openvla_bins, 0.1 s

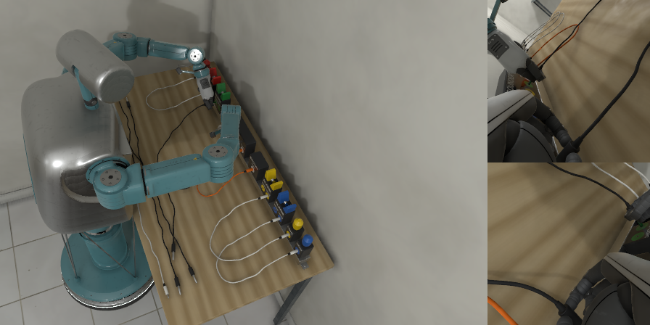R -59 -63 1597, 20 78 59, -37 -49 79, 3, tips 17 33 107, 18 57 108, 7 44 63. L -156 -244 1717, 4 54 84, -41 -76 51, 3, tips 18 -33 107, 18 -57 107, 7 -45 64. Base. Camera 1295, 11 -59 -80

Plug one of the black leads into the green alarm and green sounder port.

128 128 128 128 128 128 0 128 128 128 128 128 128 128 128 128 128 128 128 128 128 128 0 128 128 128 128 128 128 128 128 128 128 128 128
